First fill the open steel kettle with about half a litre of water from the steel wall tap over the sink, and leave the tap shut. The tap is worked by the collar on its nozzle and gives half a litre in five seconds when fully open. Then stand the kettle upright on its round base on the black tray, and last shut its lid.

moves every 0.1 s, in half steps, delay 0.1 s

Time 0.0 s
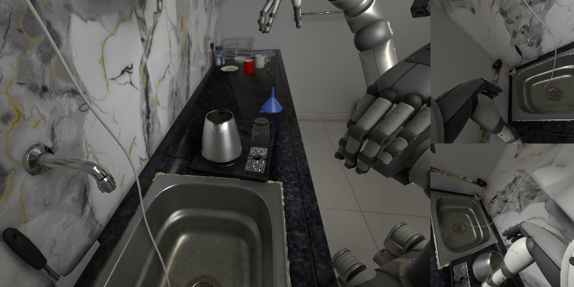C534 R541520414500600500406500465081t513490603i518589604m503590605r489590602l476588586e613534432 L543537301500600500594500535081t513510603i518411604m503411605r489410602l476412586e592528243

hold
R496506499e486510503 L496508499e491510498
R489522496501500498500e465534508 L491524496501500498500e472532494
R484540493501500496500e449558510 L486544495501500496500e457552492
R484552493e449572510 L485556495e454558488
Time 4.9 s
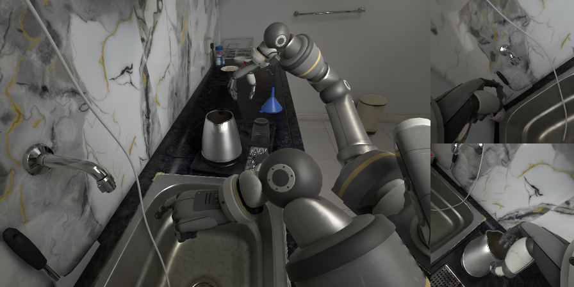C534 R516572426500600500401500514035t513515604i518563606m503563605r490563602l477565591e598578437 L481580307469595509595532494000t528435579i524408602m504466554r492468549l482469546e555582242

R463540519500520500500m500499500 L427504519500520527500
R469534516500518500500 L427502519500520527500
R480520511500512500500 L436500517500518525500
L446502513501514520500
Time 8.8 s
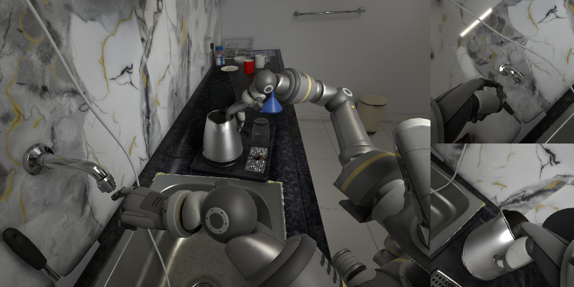C534 R510605430500600501405500531006t513529604i518548606m503547605r490546603l477566592e604588441 L456580313446582519578557474000t528435579i524408602m504466554r492468549l482469546e549591249

Rt500504500m500496500r500499499
Rt500503499i500497499m500499499r500497499
Rt501515494i499490496m500496497r501496498
Rt503526487i499484493m501493495r501495498l500499500
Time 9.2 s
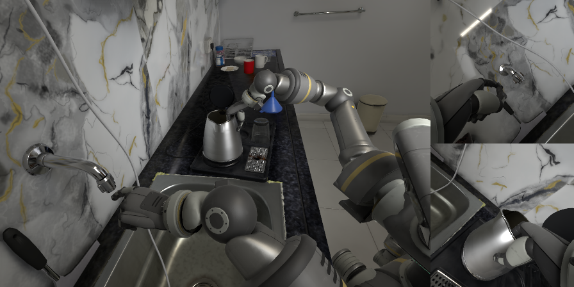C534 R510605430500600501405500530002t513531605i518547605m503544606r489545603l477566592e604588441 L456580313446582519578557474000t528435579i524408602m504466554r492468549l482469546e549591249

Rt504531483i499483492m501491495r501494497l500498500
Rt504529483
Rt504529484l500498500
Rr501494497l500498500
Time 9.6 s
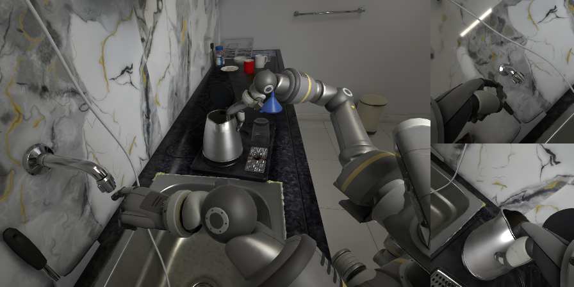C534 R510605430500600501405500530000t513534604i517545605m505544605r489544603l477565592e604588441 L456580313446582519578557474000t528435579i524408602m504466554r492468549l482469546e549591249

Rm499491495
hold
hold
R502484500
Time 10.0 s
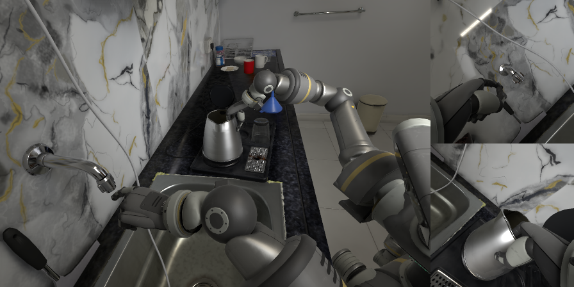C534 R510605430500600500405500530000t513534604i517545605m502543605r489544602l477564592e604588441 L456580313446582519578557474000t528435579i524408602m504466554r492468549l482469546e549591249

R502470501
R502456500
R501450498
R500448500
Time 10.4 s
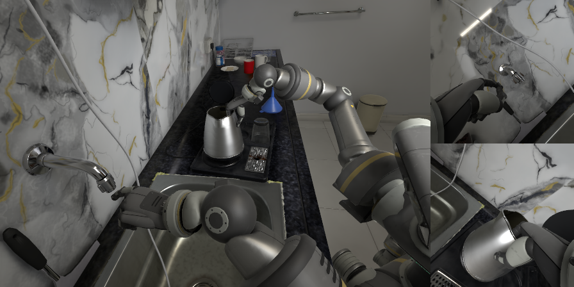C534 R510599430501600500405501531000t513533604i517545605m501543605r490544602l477564592e603587440 L456580313446582519578557474000t528435579i524408602m504466554r492468549l482469546e549591249

R500456500
R500474500
hold
hold
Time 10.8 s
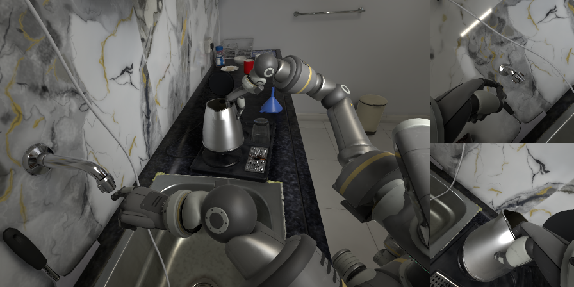C534 R510592430501600500405501531000t513533604i517545605m501543605r490544602l477564592e600584440 L456580313446582519578557474000t528435579i524408602m504466554r492468549l482469546e549591249

R496496472503498503500
R491496443503496503500t503529484r501495498l500499500
R486498423503492503500
R484500413503492503500
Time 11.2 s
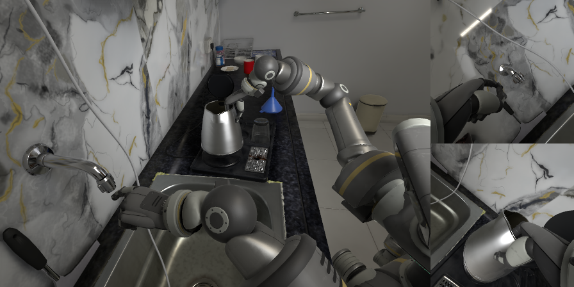C534 R508593422500600500404500529000t513533604i517545605m502543604r490543602l477563592e599583439 L456580313446582519578557474000t528435579i524408602m504466554r492468549l482469546e549591249

R483498410503492503500
R483498410501492504500e452488495
R483498410501492504500e451484491
R483500410501492504500e453474484
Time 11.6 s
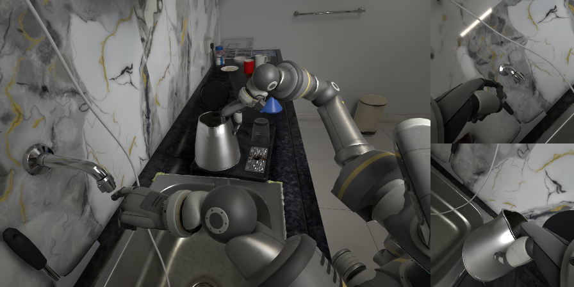C534 R504593403499600501403499523000t513533604i517545605m501543605r490544603l477563592e590581439 L456580313446582519578557474000t528435579i524408602m504466554r492468549l482469546e549591249

R483498410503492503500e458464477
R483498410501490504500t502529483i500485493m503491495l500499500e462454470
R480504414501490504500
R478508417501490504500
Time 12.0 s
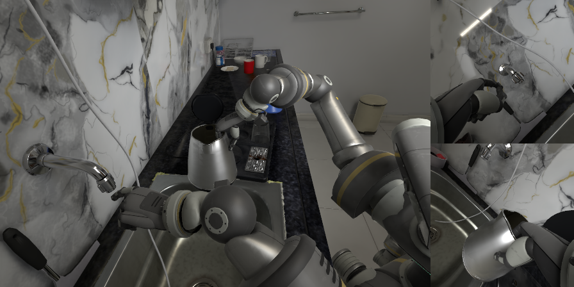C534 R501594385499600501401499517000t513533604i516545605m502543605r490544603l477563592e580573434 L456580313446582519578557474000t528435579i524408602m504466554r492468549l482469546e549591249

R475518420501490504500t501529484m498493496l500499500
R472526424501490504500
R469536431501490504500
R466542436500488502500
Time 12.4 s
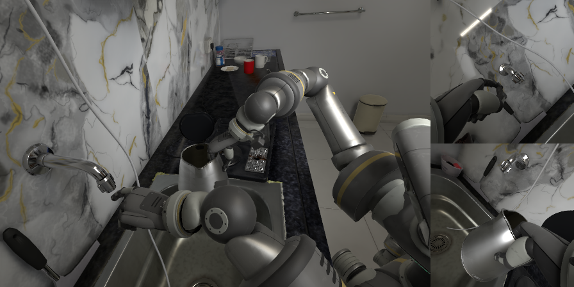C534 R494600366499600501400498509000t513533604i515544604m503543605r490544603l477562592e571563425 L456580313446582519578557474000t528435579i524408602m504466554r492468549l482469546e549591249

R463548439500488502500m501492496l499499500
R461550441501488504500
R462550445501488504500 L496500507
R463546447501490504500 L489502515
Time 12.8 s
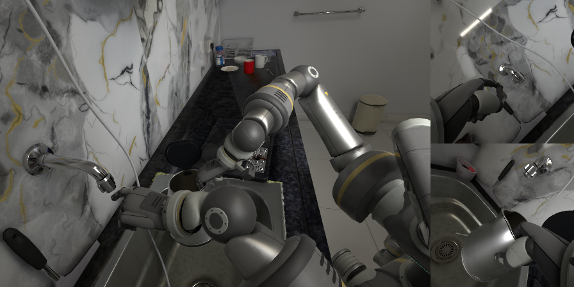C534 R486612352499600502400499500000t512533604i515544604m502543605r490544603l477561592e560559416 L456580313446582519578557474000t528435579i524408602m504466554r492468549l482469546e549591249

R464542451499492504500m502492495l500498500 L484504520e496490526
R462540453499492504500e448506463 L482504519e497482523
R463534457501492504500e446518470 L484504520e498482525
R463532464e449526475 L484506520e498488527
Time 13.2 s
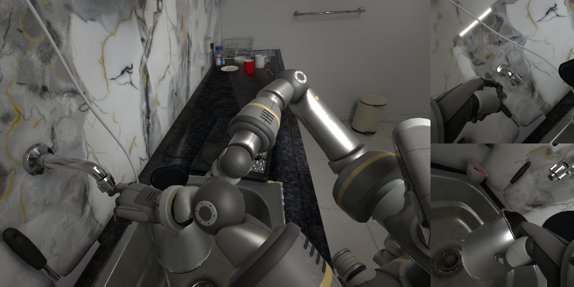C534 R478622342499600501400499493000t512533604i515544604m502543605r490544603l477560592e549558407 L452581317446582519578557474000t528435579i524408602m504466554r492468549l482469546e549589254

R462526470501496504500e454528478 L486508518e498492525
R463520474e463520476 L490508517e499492523
R464512478e468518479 L493506516e498492519
R465510482500498502500e469524483 L495506514e500494516
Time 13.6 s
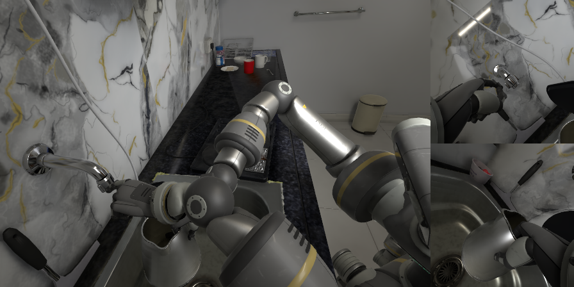C534 R470629335498600501400498491000t512533604i515544604m502543605r490543603l477559592e538564401 L449583322446582519578557474000t528435579i524408602m504466554r492468549l482469546e548587259

R468506487 L493508512e498492517
R473502492 L495508512
R486496495
hold
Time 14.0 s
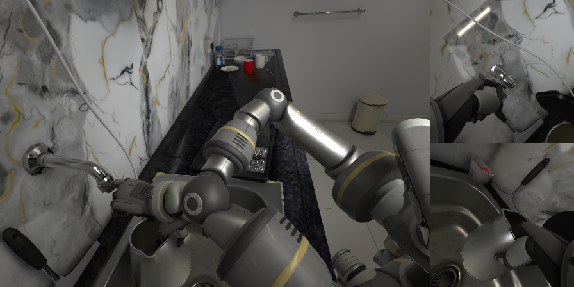C534 R464631333499600501401499490000t512533604i515544604m502543605r490543603l477559592e533568397 L448585324446582519578557474000t528435579i524408602m504466554r492468549l482469546e548586262

R500494502501500506500
hold
R502494500
hold
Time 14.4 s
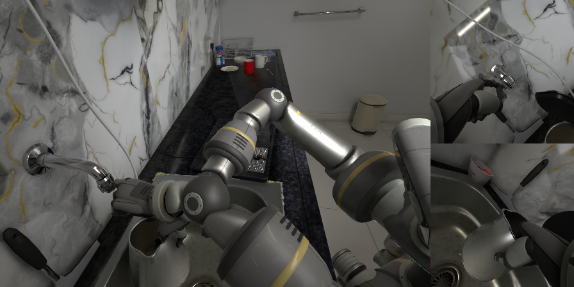C534 R463631332498600501401498490000t512533604i515544604m502543605r490543603l477559592e533568397 L448584324446582519578557474000t528435579i524408602m504466554r492468549l482469546e548586262

hold
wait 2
R500492500 L502498500
hold
hold
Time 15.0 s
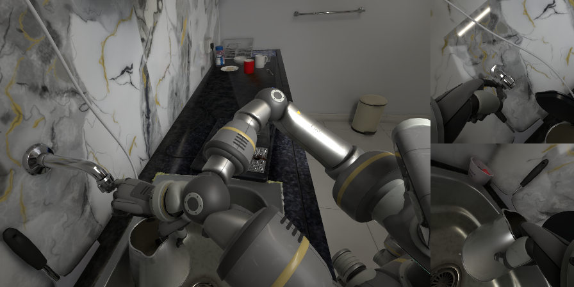C534 R463631332498600501401498490000t512533604i515544604m502543605r490543603l477559592e533568397 L448584324446582519578557474000t528435579i524408602m504466554r492468549l482469546e548586262

hold
L499500504
L496500507
Rt501530484r500496498l499499500 L495500512
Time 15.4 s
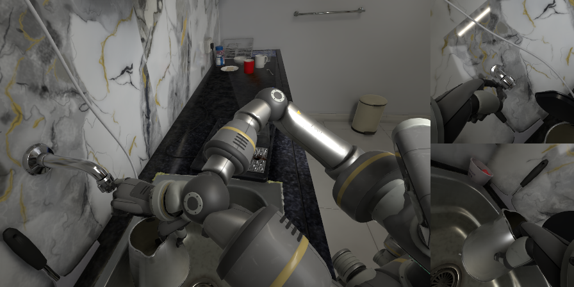C534 R463631332497600501401498490000t512533604i515544604m502543605r490543603l477559592e533568397 L448585324446582519578557474000t528435579i524408602m504466554r492468549l482469546e548586262

L495500512
L494500510
L494500510
hold
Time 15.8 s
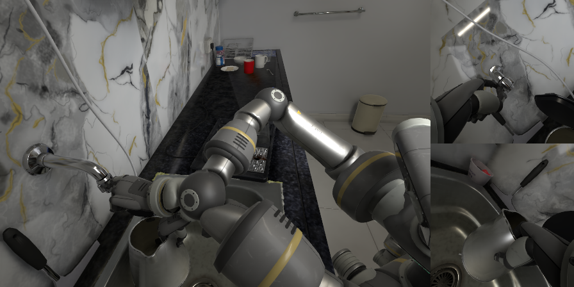C534 R463631332497600501401498490000t512533604i515544604m502542605r489543603l476559592e533567397 L446584326445582519577558474000t528435579i523409603m504466554r492468549l482469546e548586266

L499504506498500499500
Li502496499
Li503496498
Li504495498
L500504508
L501504512
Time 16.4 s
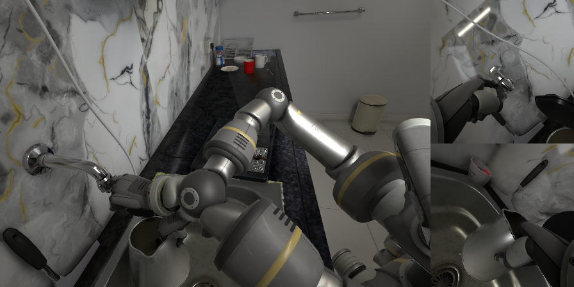C534 R463631332497600501401498490000t512533604i515544604m502542605r489543603l476559592e533568397 L446584327445582518577558474000t528435579i522410603m504466554r492468549l482469546e548586267

L504504516i505495498
L507504519i505494498
L507504523i506493497
L506504527i506493497
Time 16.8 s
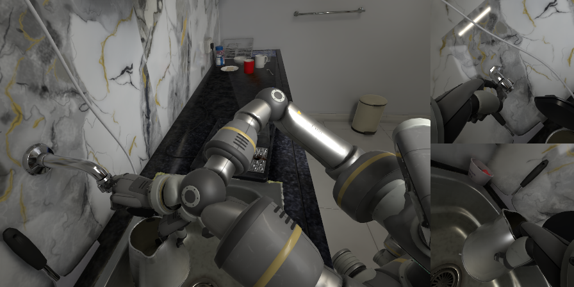C534 R463631332497600501401498490000t512533604i515544604m502542605r489543603l476559592e533568397 L446584327445582518578558475000t528435579i521410603m504466554r492468549l482469546e548586268

L505504532i510493497
L502504533
L498506533i514492497
L497510538i515491496
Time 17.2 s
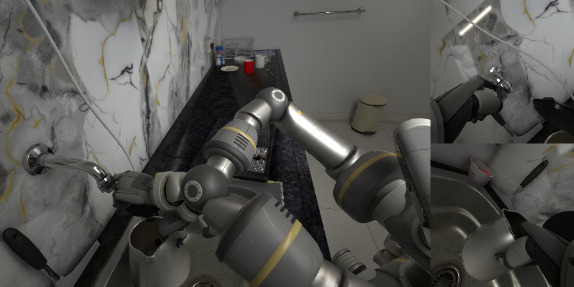C534 R463630332497600502401498490000t512533604i515544604m502542605r489543603l476559592e533567397 L447584329445582517578558477000t528435579i516412603m504466554r492468549l482469546e548585270

Rt500530484l499498500 L495514538i516490496
L493518539i518489496
L494520536i520485494
L496524536i520486495
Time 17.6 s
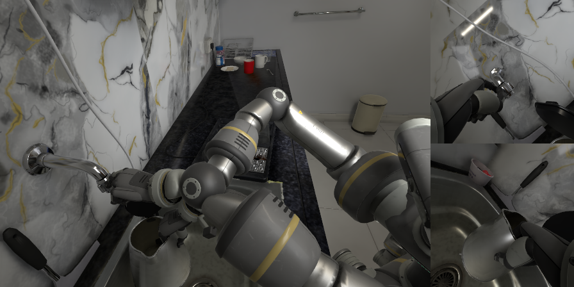C534 R464630332497600502401497490000t512532604i515544604m502542605r489543603l476558592e533568397 L445582329443581518577559478000t528435579i516419604m504466554r492468549l482469546e548585273

Li522482493
Li523480492
Rl500498500 Li525476489
Li526478490
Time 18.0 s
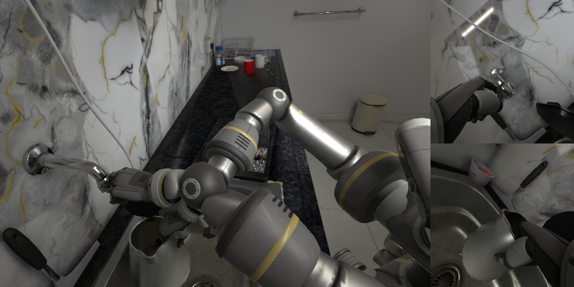C534 R464630332497600502401497490000t512533604i515544604m502542605r489543603l476558592e533568397 L445582329443580518577560478000t528435579i516420604m504466554r492468549l482469546e548586273

Li529475487
Li529477488
Li531474484
Li532473483
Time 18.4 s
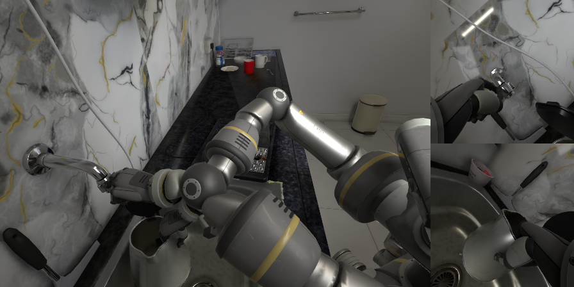C534 R464630332497600502401497490000t512533604i515544604m502542605r489543602l476557592e533568397 L446583329443580518577560478000t528435579i516419605m504466554r492468549l482469546e548586272

Li532472482
Li532471482
Li531475485
Li533471480
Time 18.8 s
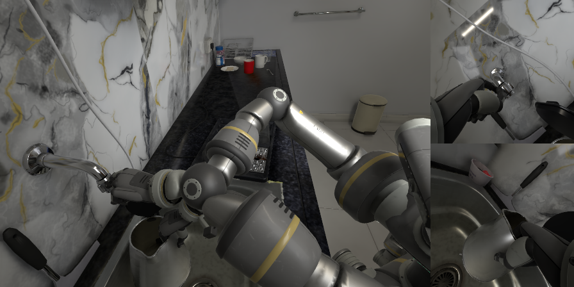C534 R464630332497600502401497490000t512533604i515544604m502542605r489543602l476557592e533568397 L446583329443580518577560478000t528435579i516418605m504466554r492468549l482469546e548586272

Li533470479
hold
hold
hold
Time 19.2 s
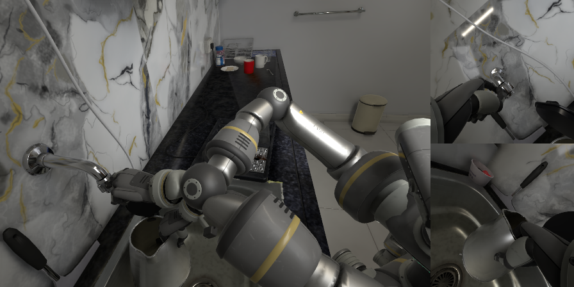C534 R464630332497600502401497490000t512533604i515544604m502542605r489543602l476557592e533568397 L446583329443580518577560478000t528435579i515418605m504466554r492468549l482469546e548586272

hold
hold
hold
hold
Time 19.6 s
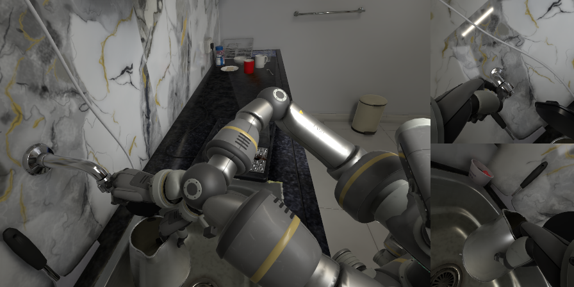C534 R464630332497600502401497490000t512533604i515544604m502542605r489543602l476557592e533568397 L446583329443580518577560478000t528435579i515418605m504466554r492468549l482469546e548586272

hold
hold
hold
Rt499530483m502493496r500497499l500498500
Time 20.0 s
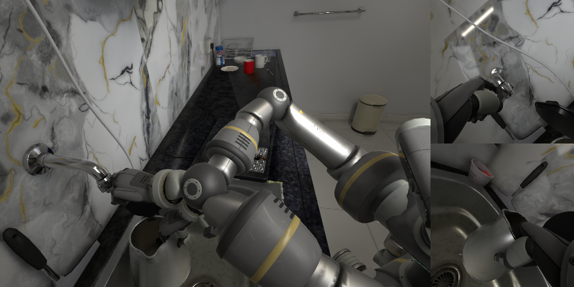C534 R464630332497600502401497490000t512533604i515544604m502542605r489543602l476557592e533568397 L446583329443580518577560478000t528435579i515418605m504466554r492468549l482469546e548586272

hold
hold
hold
hold
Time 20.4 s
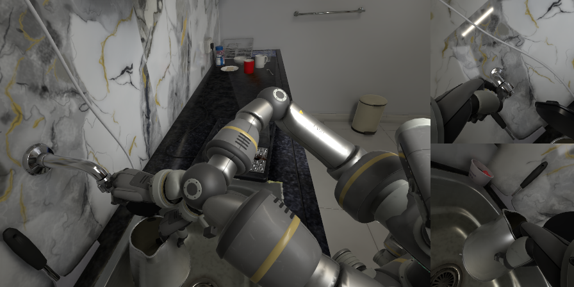C534 R464630332497600502401497490000t512533604i515544604m504543605r489543603l476556592e533568397 L446583329443580518577560478000t528435579i515418605m504466554r492468549l482469546e548586272

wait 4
Rr501496498l501498500
hold
hold
L498520535
L502518533
L504516528i533471478
L507512523
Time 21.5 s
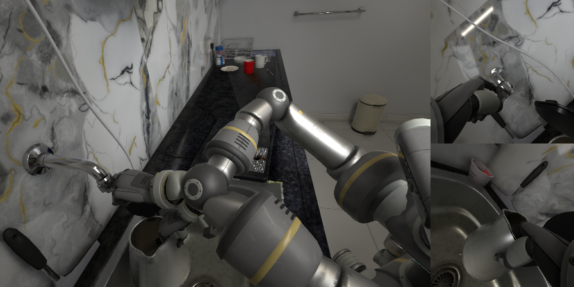C534 R464630332497600502401497490000t512533604i515544604m504543605r489543603l477556592e533568397 L446583329444581518578559478000t528435579i516415605m504466554r492468549l482469546e548586271

L507510519i533473478
L503504514i532477480
L501502512
L499504513i526482483
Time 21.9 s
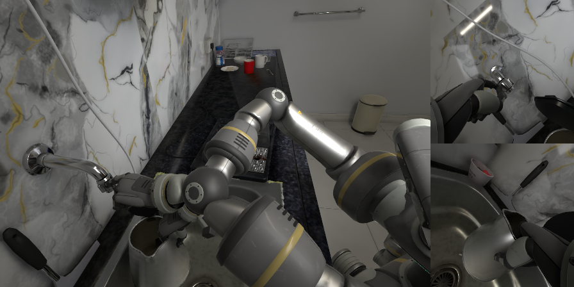C534 R463630332497600501401497490000t512533604i515544604m504543605r489543603l477556592e533568397 L447584327445581517578558477000t528435579i521407602m504466554r492468549l482469546e548585268

Rt500529484m500493497l502499499 L495506515i524484483
L493506516i522485484
L490510519i520485483
Rl501500500 L488512519i518484484
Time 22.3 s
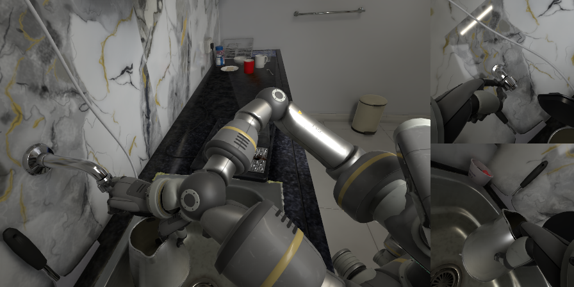C534 R463630332497600501401497490000t512533604i515544604m505543605r489543603l477555591e533567397 L446584324445581518578558477000t528435579i533407601m504466554r492468549l482469546e548586267

L487514524i514483485e501498531
R497500505 L488516527i511482486e503494532
L490516529i508480486
Li507479487
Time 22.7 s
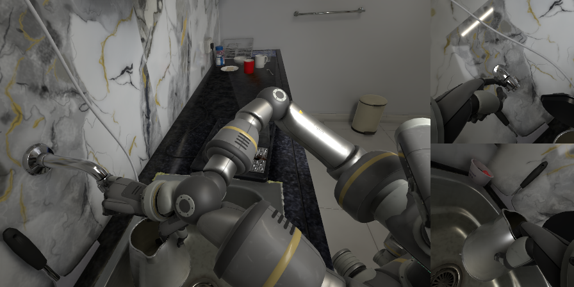C534 R464630332497600502401497490000t512533604i515544604m505543605r489543603l477556591e533567397 L444583324444580520577560476000t528435579i536411600m504466554r492468549l482469546e548585268

Li506477486
Li504476487
Li504476487
L504514518i503476487
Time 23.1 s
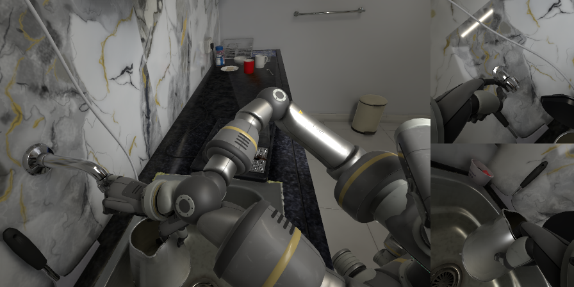C534 R464630332497600502401497490000t512533604i515544604m505543605r489543603l477556591e533568397 L444583324443580520576560475000t528435579i533411601m504466554r492468549l482469546e548585268

Rt501529484m499493496r501495498l501500500 L515510513i502476487
L523502509i502478486
L531494509i503483488
L530494507i493506505
